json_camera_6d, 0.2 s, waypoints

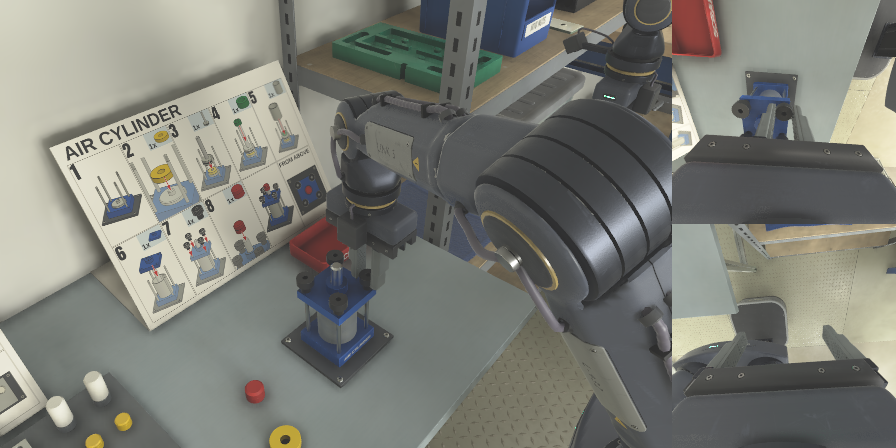R 415 -117 851, 1 78 62, 67 -47 58, 110. L 43 66 739, 1 78 62, 73 42 -54, 23. Base. Camera 650, -1 -78 -62
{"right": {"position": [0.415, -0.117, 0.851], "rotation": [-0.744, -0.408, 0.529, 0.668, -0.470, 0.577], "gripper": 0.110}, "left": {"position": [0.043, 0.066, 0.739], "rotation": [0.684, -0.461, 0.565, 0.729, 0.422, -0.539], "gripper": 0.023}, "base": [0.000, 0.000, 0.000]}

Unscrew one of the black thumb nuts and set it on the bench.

{"right": {"position": [0.415, -0.117, 0.850], "rotation": [-0.744, -0.409, 0.528, 0.668, -0.471, 0.577], "gripper": 0.110}, "left": {"position": [0.043, 0.067, 0.739], "rotation": [0.219, -0.610, 0.761, 0.976, 0.129, -0.178], "gripper": 0.000}, "base": [0.000, 0.000, 0.000]}
